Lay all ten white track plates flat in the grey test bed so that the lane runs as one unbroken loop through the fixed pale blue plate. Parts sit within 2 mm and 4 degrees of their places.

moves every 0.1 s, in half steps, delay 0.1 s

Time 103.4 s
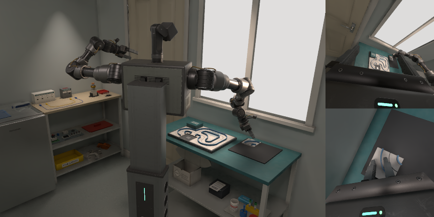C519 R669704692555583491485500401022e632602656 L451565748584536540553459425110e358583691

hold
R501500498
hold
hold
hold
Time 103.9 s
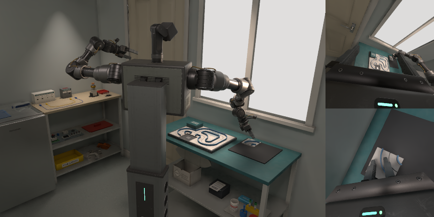C519 R669704692555583492485500401022e632602655 L451565748584536540553459425110e358583691

R500512500
R501524498
R501530498
R500528500501500498500
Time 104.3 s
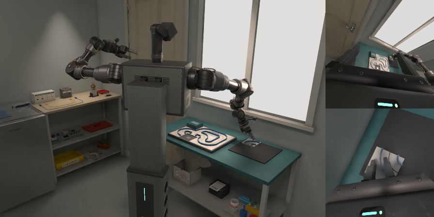C519 R669707691555583491485500401022e631604656 L451565748584536540553459425110e358583691

R499520502
R500512500
hold
hold
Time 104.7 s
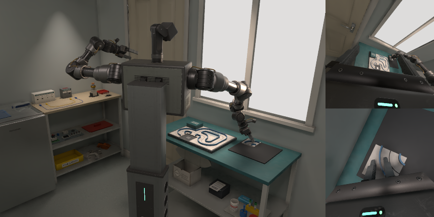C519 R669711691556583492485500401022e629607657 L451565748584536540553459425110e358583691

R500500500500500500478
hold
hold
hold
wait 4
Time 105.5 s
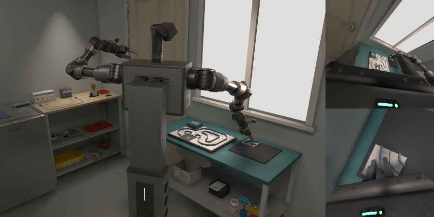C519 R669711691556583492485500401013e629608657 L451565748584536540553459425110e358583691

hold
hold
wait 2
R500482500
R497464500500496500500
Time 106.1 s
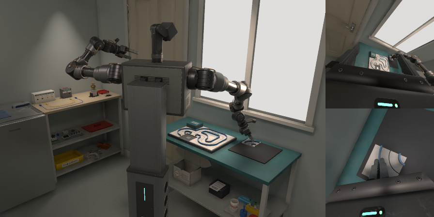C519 R669711691556583492485500401004e629608656 L451565748584536540553459425110e358583691

R483456504500488500500
R469460506499478502500
R460466508500468500500e529468474
R453476510500462500500
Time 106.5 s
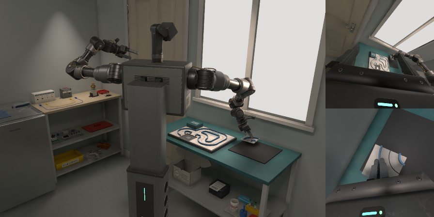C519 R666703692556583497494500400004e634600654 L451565748584536540553459425110e358583691

R451484512500462500500
R453486510500462500500
R451488512500462500500e517492476
R450490511499462502500e517498473
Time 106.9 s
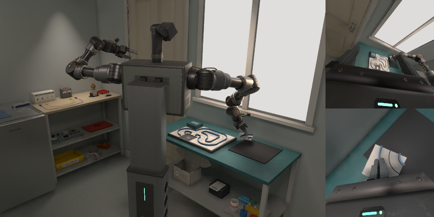C519 R656699695555583512522500402004e638595649 L451565748584536540553459425110e358583691

R450494511500462500500e515496479
R450494511500462500500e513490485
R450494511500462500500e511492483
R450494511502462501500e516500471
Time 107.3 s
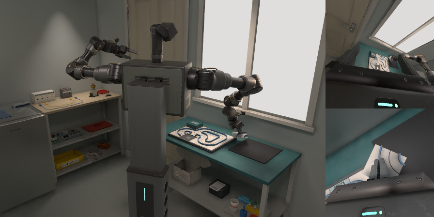C519 R645697697549583527548500412004e641594645 L451565748584536540553459425110e358583691

R448494509502462501500e513500475
R448494509500462500500e513500477
R448494509500462500500e513508472
R448498509500462500500e512510473
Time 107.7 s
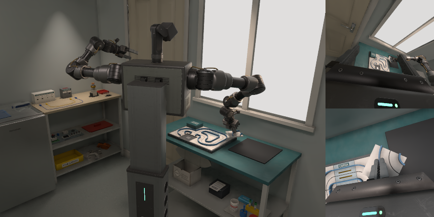C519 R634696699540583540571500429004e644594640 L451565748584536540553459425110e358583691

R448496509500460500500
R446496510499460502500
R447496508499460502500
R447498508502460501500e505510481
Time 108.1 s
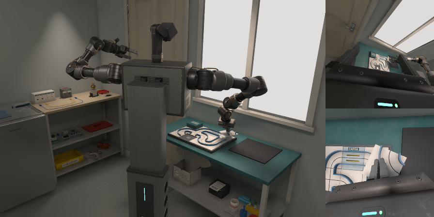C519 R623695701527583549588500452004e645595637 L451565748584536540553459425110e358583691

R447498508502462501500e504518480
R445500507500462500500e502510491
R448498507500462500500e499502502
R447498508500462500500e498500506
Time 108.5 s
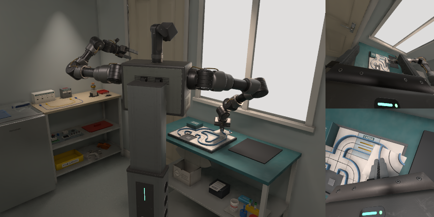C519 R612695703512583554598500478004e646597634 L451565748584536540553459425110e358583691

R445500507500462500500e498502506
R447500505500460500500e495498512
R448502504500460500500
R447502505502462501500
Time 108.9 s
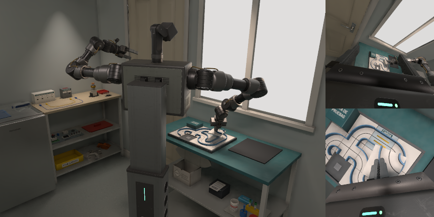C519 R601695704497583556600500507004e645597636 L451565748584536540553459425110e358583691

R445502504499462502500e494512508
R448502504499462502500e492512509
R448502504500462500500e489510517
R448502504500462500500e487502525
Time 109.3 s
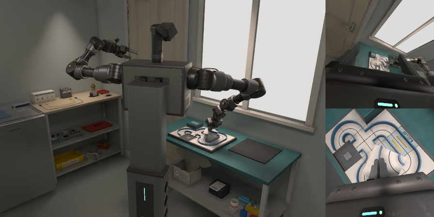C519 R589696705481583552594500534004e644599638 L451565748584536540553459425110e358583691

R446502502500460500500
R448504504500462500500
R448504504500462500500
R449504502500462500500
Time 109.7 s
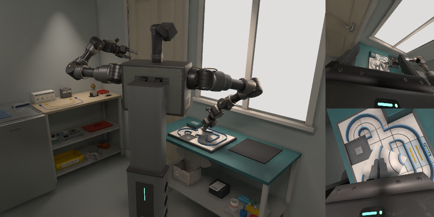C519 R578697706467583545580500559004e640599644 L451565748584536540553459425110e358583691

R448506501500462500500
R448506501500462500500
R449506502500462500500
R450506501500462500500
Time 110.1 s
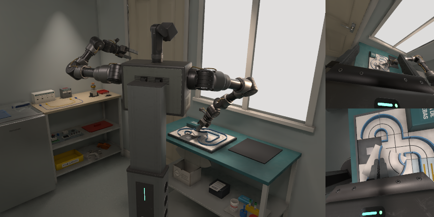C519 R567698707456583534561500579004e635600652 L451565748584536540553459425110e358583691

R450508501500462500500
R450508501500462500500e458498548
R453506500500464500500e459492547
R460506501500468500500
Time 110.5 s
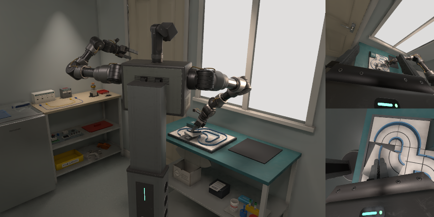C519 R556700707448583520536500593004e628600662 L451565748584536540553459425110e358583691

R469508500500476500500
R476506501500482500500
R486508499500488500500
R494510498
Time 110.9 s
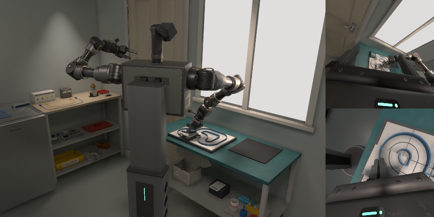C519 R549701707445583510518500598004e621600668 L451565748584536540553459425110e358583692

hold
R500502500500500500500
hold
hold
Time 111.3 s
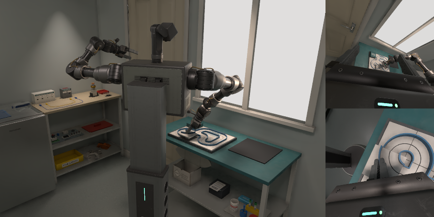C519 R548703707445583508515500599004e619601669 L451565748584536540553459425110e358583692

hold
R500504500
R502512501499500502500
R500520500
R500524500
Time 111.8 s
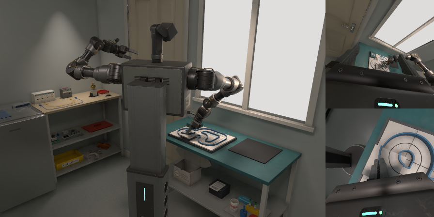C519 R548704707444583508515501599004e619602669 L451565748584536540553459425110e358583692

R500522500
R500518500e495520496
R500514500e498520493
R502510501e501516493
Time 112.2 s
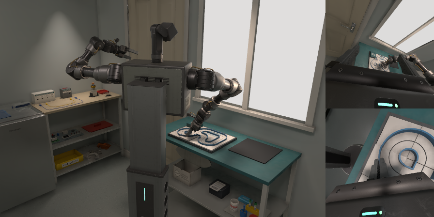C519 R548709707444583508515501599004e617606669 L451565748584536540553459425110e358583692

Re501510496
hold
hold
R500502500500502500511
hold
